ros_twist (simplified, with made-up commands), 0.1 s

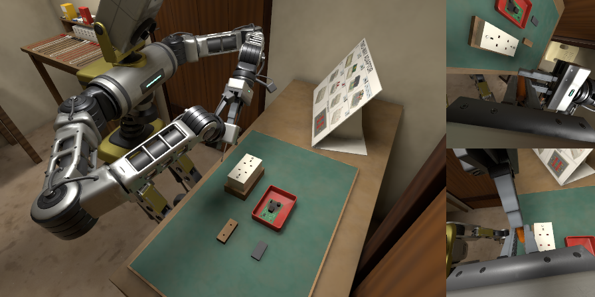R 379 -43 193, 0 71 -71, 100 -1 -1, 15. L 378 -18 212, -1 -71 -71, 0 -71 71, 15. Base. Camera 618 -555 668, -33 65 -68, 91 41 -5

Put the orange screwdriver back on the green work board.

right_twist: {linear: {x: 0.000, y: 0.000, z: 0.000}, angular: {x: 0.00, y: 0.00, z: 0.00}}
right_gripper: {position: 0.000}
left_twist: {linear: {x: 0.000, y: 0.000, z: 0.000}, angular: {x: 0.00, y: 0.00, z: 0.00}}
left_gripper: {position: 0.000}
cmd_vel: {linear: {x: 0.000, y: 0.000}, angular: {z: 0.00}}
